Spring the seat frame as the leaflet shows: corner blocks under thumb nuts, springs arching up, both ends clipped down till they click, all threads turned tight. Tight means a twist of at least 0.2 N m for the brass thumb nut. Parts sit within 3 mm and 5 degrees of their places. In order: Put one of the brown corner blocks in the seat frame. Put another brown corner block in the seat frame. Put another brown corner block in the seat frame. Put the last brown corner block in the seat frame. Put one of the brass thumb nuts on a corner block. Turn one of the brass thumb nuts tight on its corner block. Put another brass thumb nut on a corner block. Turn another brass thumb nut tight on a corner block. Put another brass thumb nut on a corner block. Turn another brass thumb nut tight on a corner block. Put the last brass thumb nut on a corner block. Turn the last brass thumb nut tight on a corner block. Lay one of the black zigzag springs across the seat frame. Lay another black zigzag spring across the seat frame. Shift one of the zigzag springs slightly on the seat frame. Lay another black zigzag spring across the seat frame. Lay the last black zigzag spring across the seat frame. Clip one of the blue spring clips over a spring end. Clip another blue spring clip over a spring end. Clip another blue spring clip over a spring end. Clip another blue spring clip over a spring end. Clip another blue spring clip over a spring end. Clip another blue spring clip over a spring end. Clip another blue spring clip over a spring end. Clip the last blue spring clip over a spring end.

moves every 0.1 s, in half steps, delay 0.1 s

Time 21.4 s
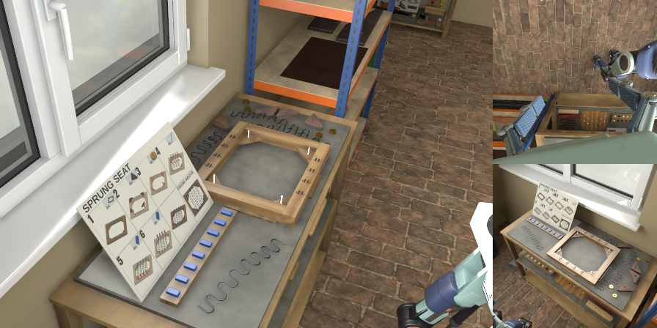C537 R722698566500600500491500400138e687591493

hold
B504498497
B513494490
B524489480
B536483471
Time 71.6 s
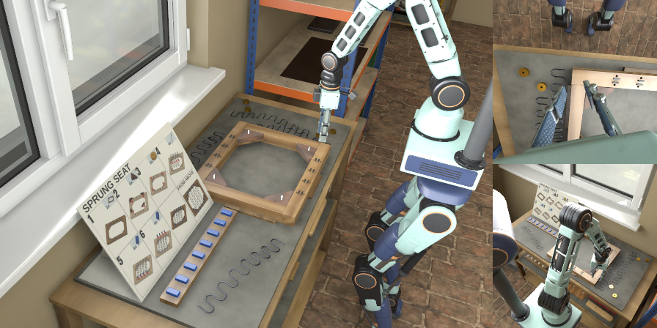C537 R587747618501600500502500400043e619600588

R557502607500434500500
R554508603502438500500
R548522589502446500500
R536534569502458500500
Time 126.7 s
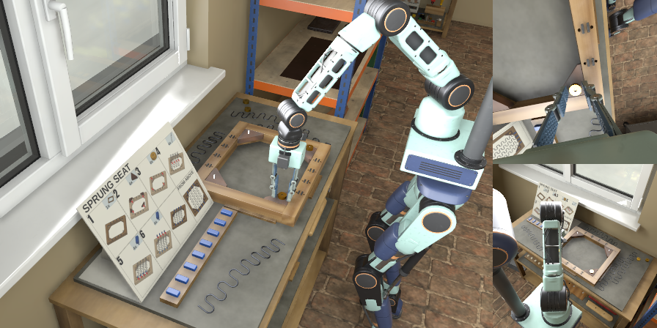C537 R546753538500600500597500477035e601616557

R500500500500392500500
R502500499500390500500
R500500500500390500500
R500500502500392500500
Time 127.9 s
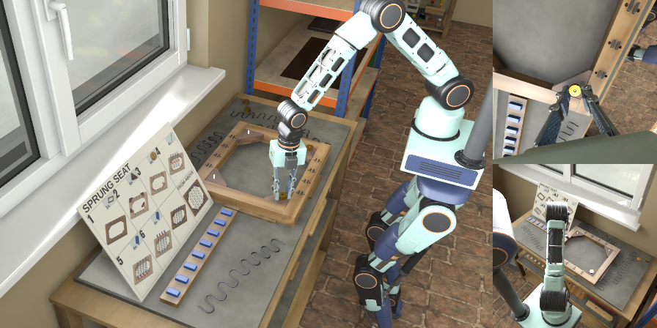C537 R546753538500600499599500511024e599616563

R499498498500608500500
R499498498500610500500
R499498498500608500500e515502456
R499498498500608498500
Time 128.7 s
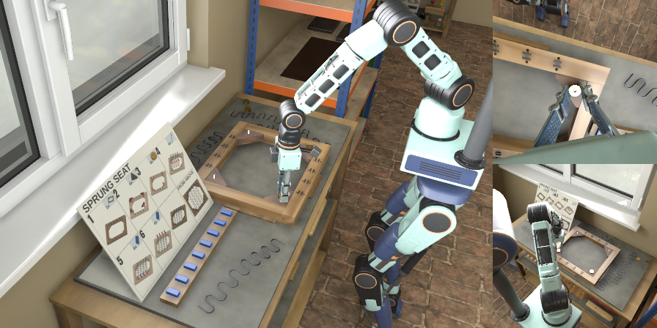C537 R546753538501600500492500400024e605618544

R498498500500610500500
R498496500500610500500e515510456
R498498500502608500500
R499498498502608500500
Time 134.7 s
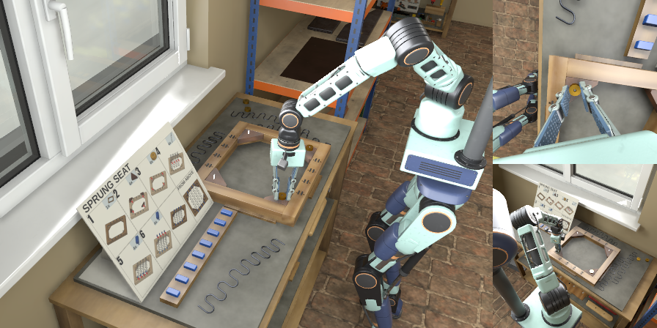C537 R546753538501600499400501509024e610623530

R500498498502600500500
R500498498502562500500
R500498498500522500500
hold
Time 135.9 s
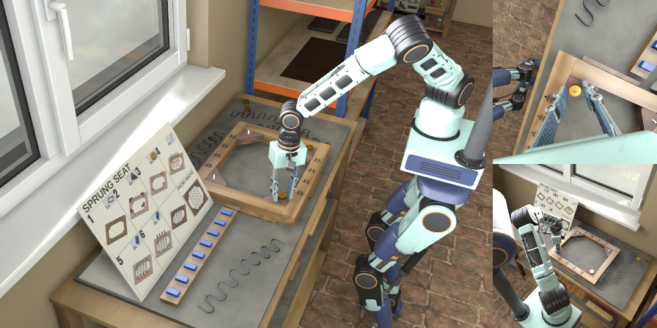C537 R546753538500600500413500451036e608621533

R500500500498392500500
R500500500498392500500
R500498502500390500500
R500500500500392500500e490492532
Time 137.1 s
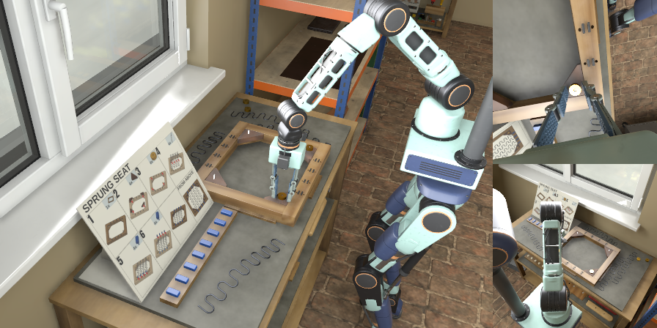C537 R546753538500600500599500487035e600616559

R500500498500390500500
R500500502500392500500
R501500502500392500500
R500500500500392500500
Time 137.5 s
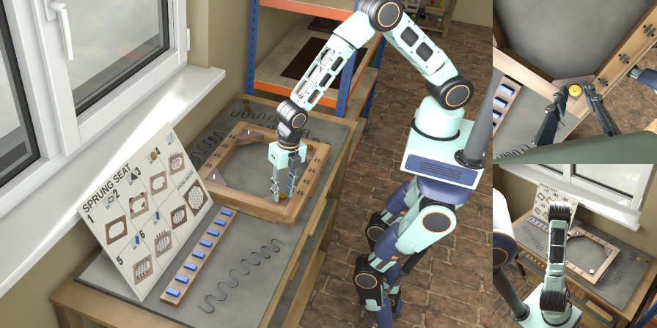C537 R546753538500600500576500565036e597617567

R500502500500406500485
R500500500500484500500
R500500500500566500500
R500500498500604500500e512492460
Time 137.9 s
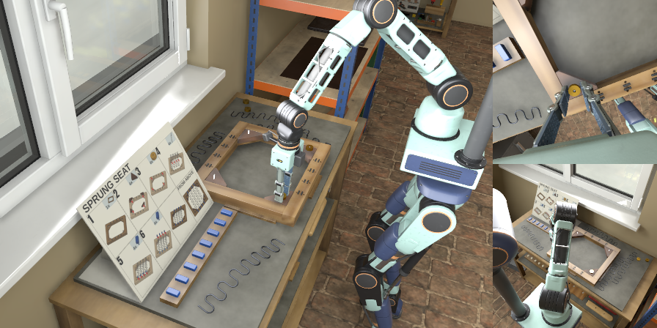C537 R546753538500600500558500582025e596618570

R502500500500610500500
R500500500500610500500
R500500500500610500495
R500500498500610500500
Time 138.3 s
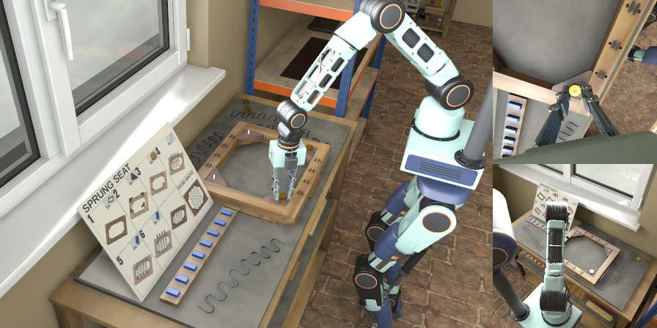C537 R546753538501600500599499512024e599617562

R500500498500608500500
R500500498500608500500e516500454
R499500498500610500500
R499500498500608498500
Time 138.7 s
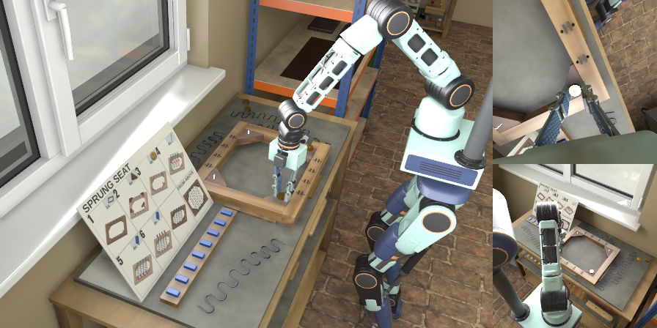C537 R546753538500600499575499434024e602616554

R499500498500608498500
R499500498502608500500
R499500498502610500500
R498500500500608500500
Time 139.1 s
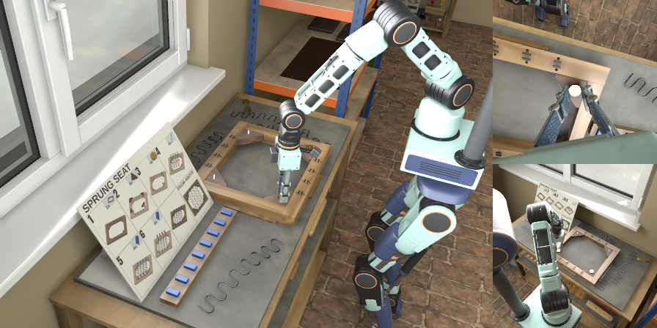C537 R546753538501600500491500400024e605618544

R498500500500608500500
R498500500502608500500e515514456
R498500500502608500500
R498500500502610500500
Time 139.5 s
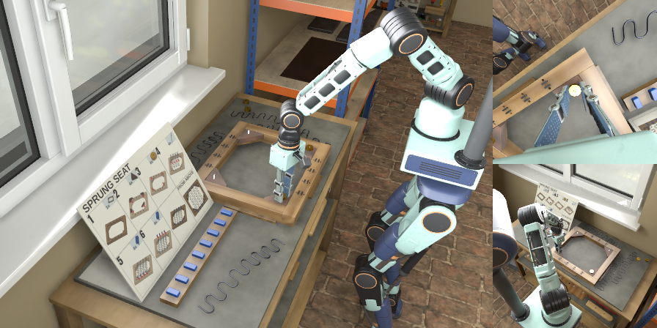C537 R546753538500600499420500439024e608620535

R500500500500610498500
R500500500500610498500
R500500500502608499500e515522456
R500500498502610499500
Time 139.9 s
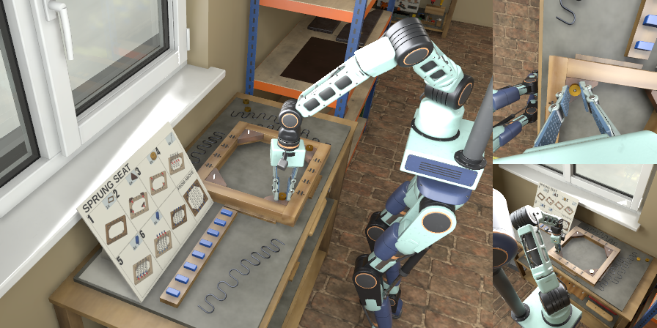C537 R546753538501600499400501509024e609623530

R500500498502602499500
R500500498500564500500
hold
R502500499500502500500
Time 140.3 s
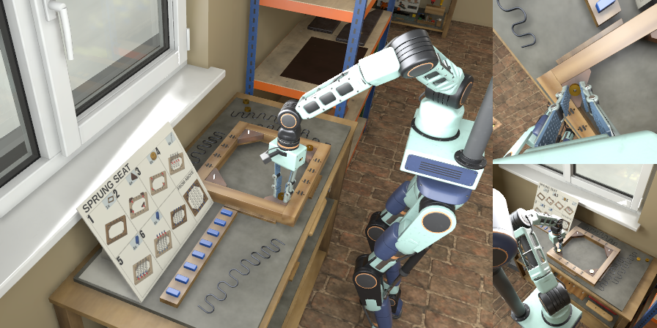C537 R546753538500600500422501563024e612627523

hold
R502500499500492500511
R502500499500456500500
R502500500500416500500e493486521
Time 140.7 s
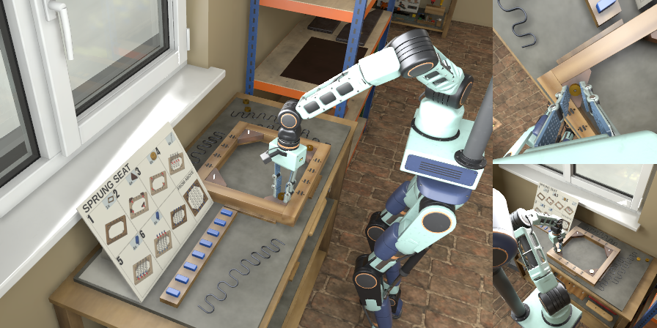C537 R546753537500600500419501558030e612627523

R500500502500398500500
R500500500500398500500
R500500500500398500500
R500498502500400502500
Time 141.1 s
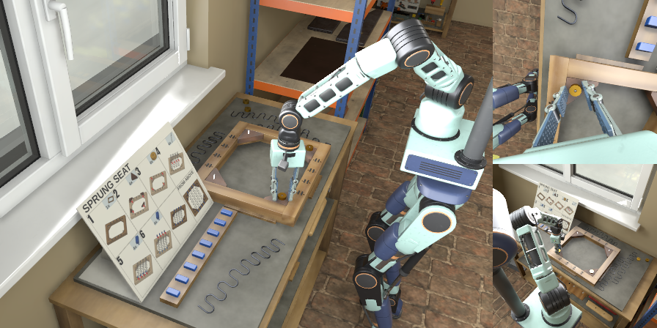C537 R546753538501600500401501486036e610623529

R500500502500400500500
R500500500500400500500
R500500500498398500500
R500498500498398500500e490490532
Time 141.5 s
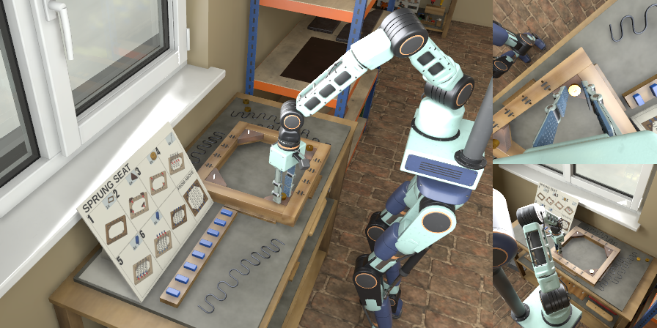C537 R546753538500600500438500421036e607620537

R500500502500398500500
R500500500500400500500
R500500500500398500500
R500500500500398500500
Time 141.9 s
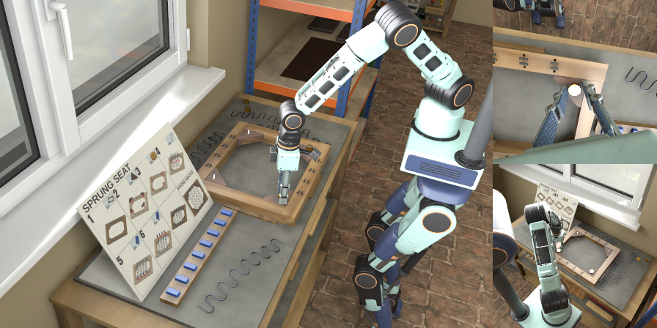C537 R546753538500600500512500401036e605618544

R500500500500398500500
R500500502500398500500
R500500502500400500500
R500500500498400500500
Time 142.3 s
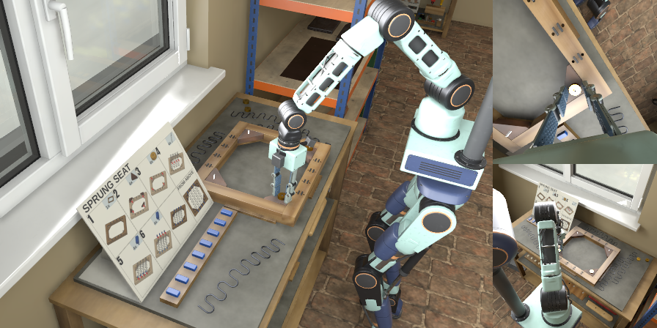C537 R546753538500600500578500438036e602616552

R500500500498400500500
R500500502500400500500e491502529
R502500500500398500500
R502500500500400500500
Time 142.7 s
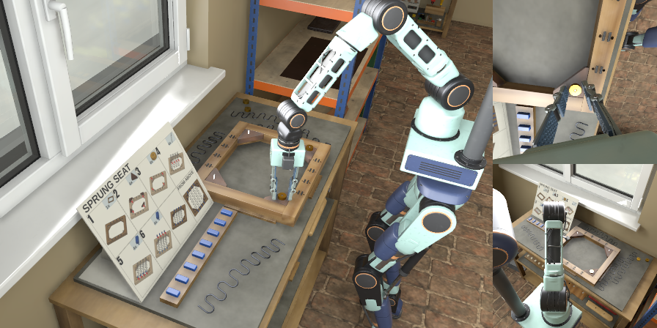C537 R546753538500600500599500511035e600616560

R500500502500398500500
R500502500500398500500
R500502500500400500500
R500500500500408500500
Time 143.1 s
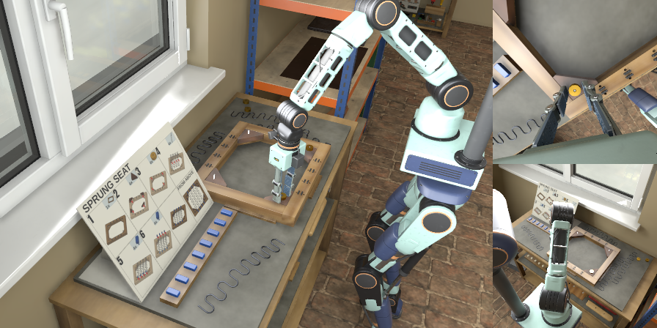C537 R546753538500600500563500577035e597618568

R500500500500442500500
R500500500
hold
hold
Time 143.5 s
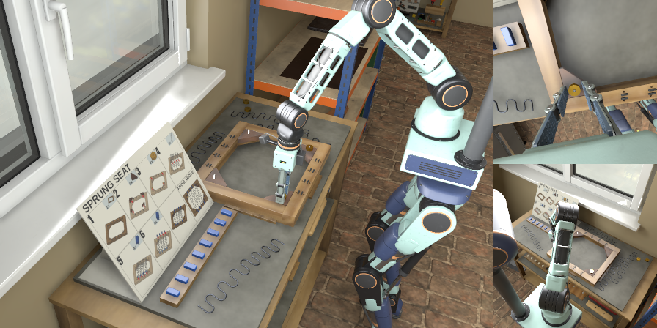C537 R546753538500600500532500595036e596619572

R500500500500542500480
R500500500500584500500e509492465
R500500498500598500500
R500498502500602500500
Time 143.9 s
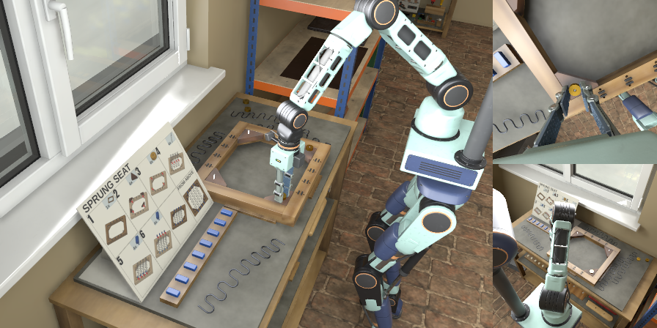C537 R546753537500600500567500574025e597618569

R500498500500600500500
R500498500500600500500
R500498500500600500500
R500498500500600500500
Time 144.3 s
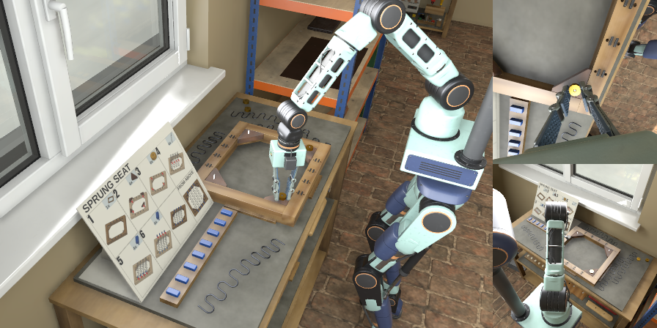C537 R546753538500600499600500507024e599617562

R500498500500600500500e513500458
R500498500500600498500
R500498500500600498500
R500498500500598498500
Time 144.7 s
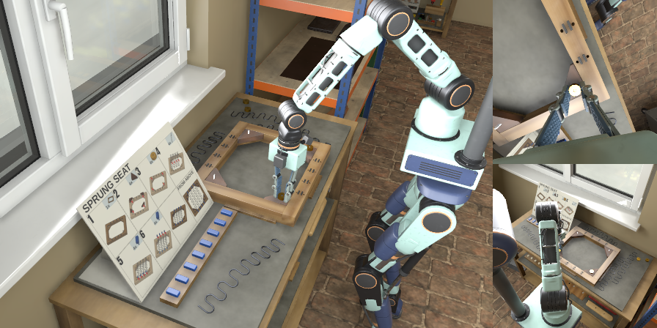C537 R546754538500600499576499435024e601616554

R500498500500600498500
R500498500502602500500
R500498498502600500500
R500498498500600500500
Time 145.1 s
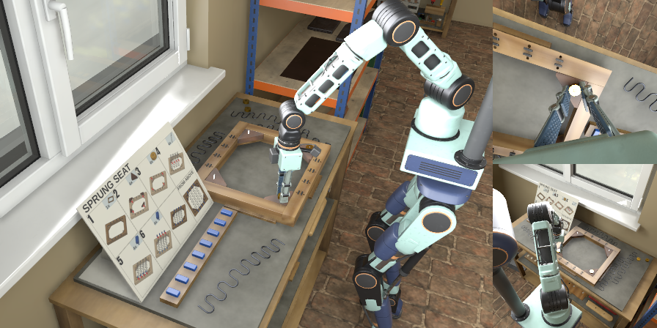C537 R546754538500600500510499401024e604617546

R500498498500600500500e515510458
R500498498500598498500
R500498498500582498500
R500498498500568500500
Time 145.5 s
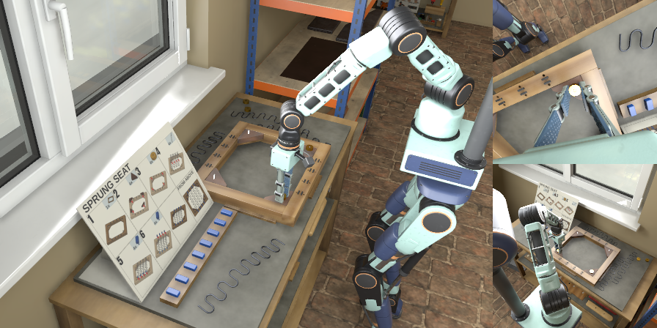C537 R546754538500600499440500420024e606619538

R500498498500562500500
R500498498500560498500
R500498498500558498500
R500498498500560498500
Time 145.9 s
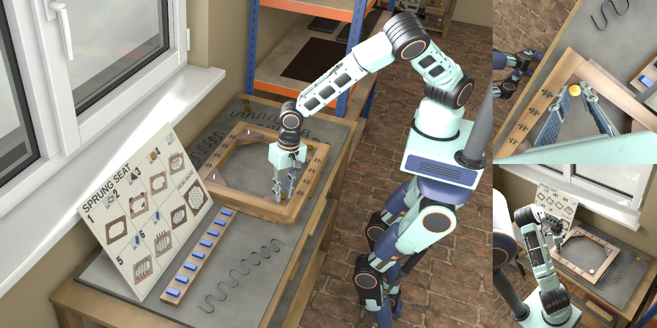C537 R546754538500600499410500456024e608621534

R500498498500560500500
R500498498500558500500
R500498498500546500500
R500500500500478500500
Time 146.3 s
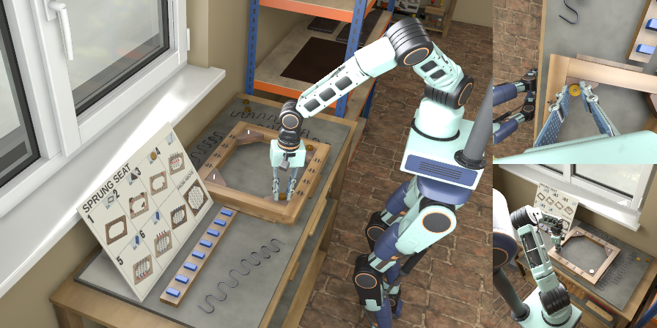C537 R546754538500600500400500496024e609623530

hold
hold
hold
hold
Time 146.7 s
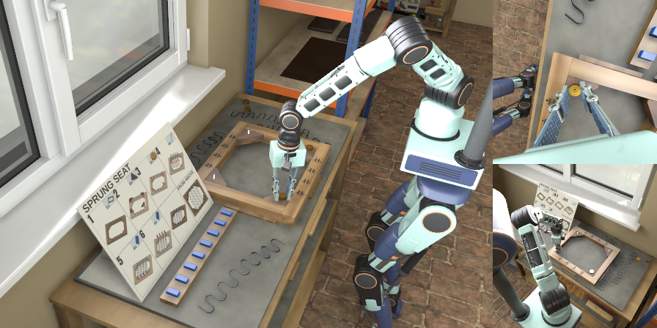C537 R546754538500600500401500484024e609622531

R500498500500508500500
R500498500500518500500
R500498500500518500500
hold
hold
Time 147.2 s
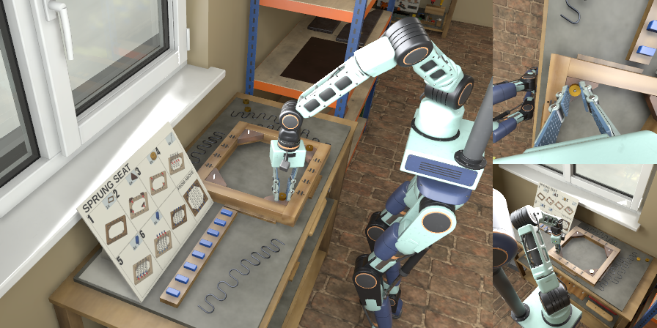C537 R546754538500600500400500492024e609623530

hold
hold
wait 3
R500496500500502500512
hold
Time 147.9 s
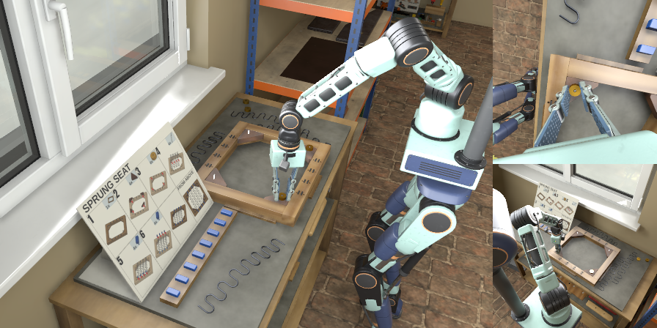C537 R546754538500600500400500492024e609623530

hold
R502500500
hold
hold
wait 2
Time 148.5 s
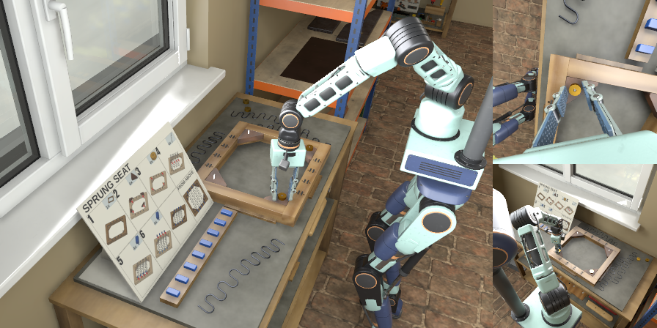C537 R546753538500600500400500493036e609622530

hold
R500502500
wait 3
R501488502
R500474506500498500506
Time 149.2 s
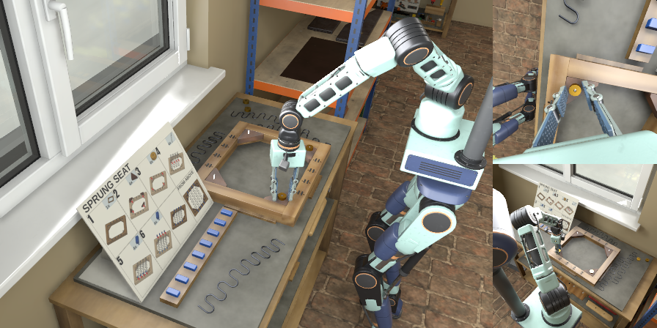C537 R546754538500600500400500493036e609623530

R497466526500490500500
R493466550501480502500
R487478581501468504500
R486492604501458504500
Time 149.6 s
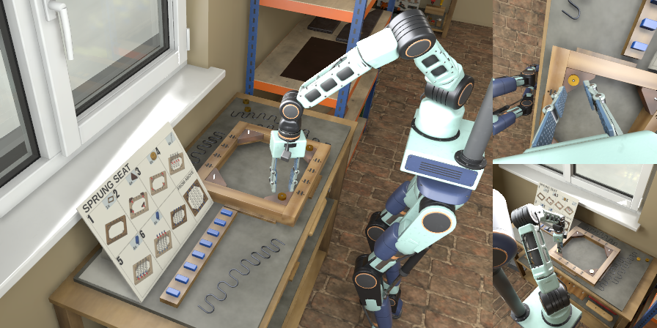C537 R545747544499600500401499485042e611618534

R484500618503454503500e473488565
R486500618503452503500e473492565
R484500618503452505500
R484500620503452505500
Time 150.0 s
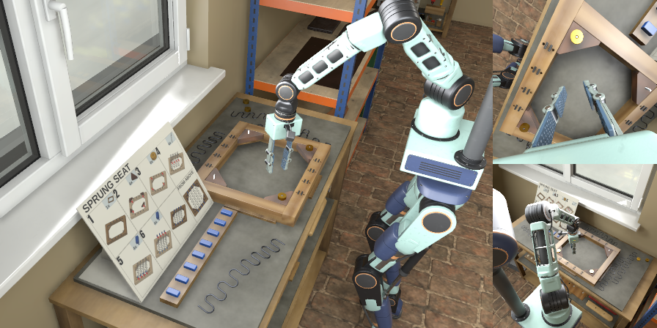C537 R542746571496600501414497449042e604614553

R484500620505452505500
R484500620505452505500
R486500618503452505500
R486500620503452505500
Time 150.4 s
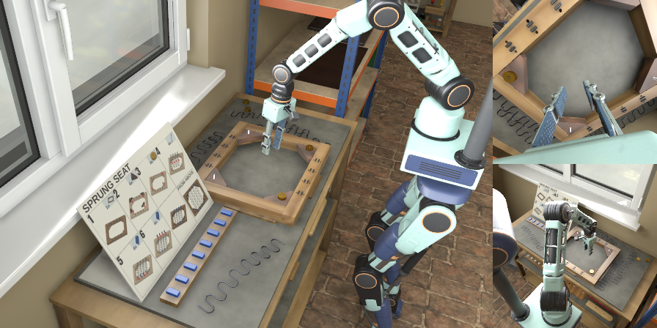C537 R538746597492600501438496422042e600614572

R484498618503452505500
R484498618503452505500
R484500618503454505500
R486500618503454505500
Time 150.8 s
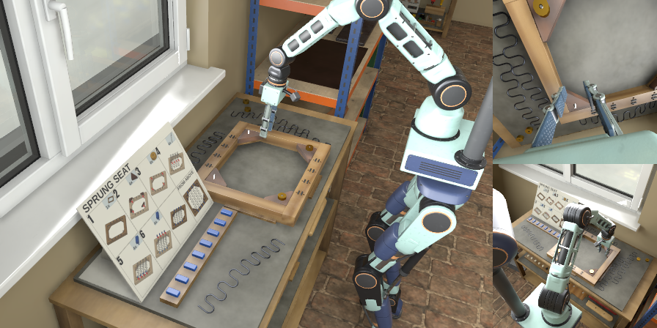C537 R535746620489599499466496406042e598616588

R487500616504454507500
R486500620504452507500e502536583
R484500618503452505500
R483504615503454505500
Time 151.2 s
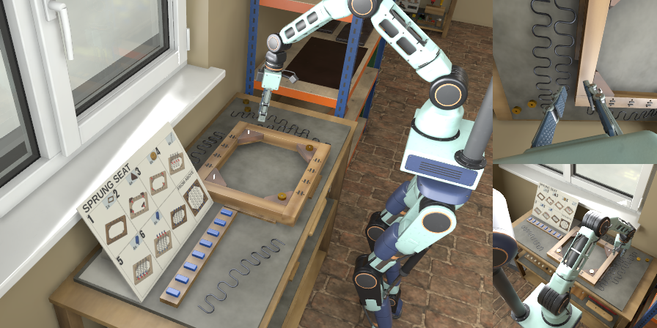C537 R532746646486599497502497400042e598623607

R477512614503460505500
R472522610503466505500
R468534593503478505500
R466538576503486503500
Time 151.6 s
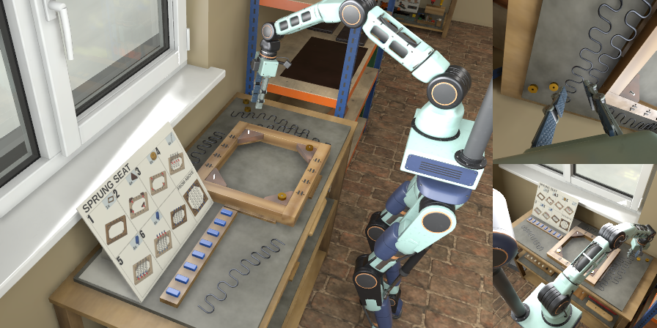C537 R526750674485599493535498406042e597646628

R474532547
R481522526
R489508512
R495502503
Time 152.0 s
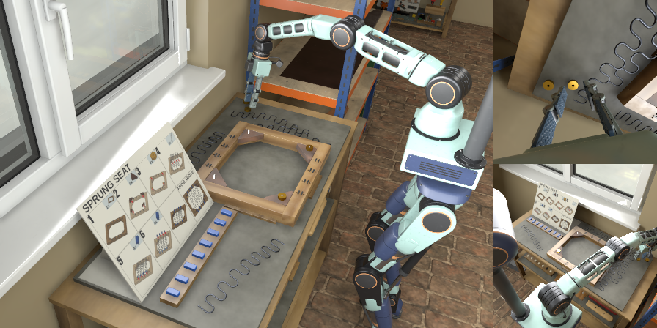C537 R522756683485599493539499408042e596661633

hold
hold
hold
hold
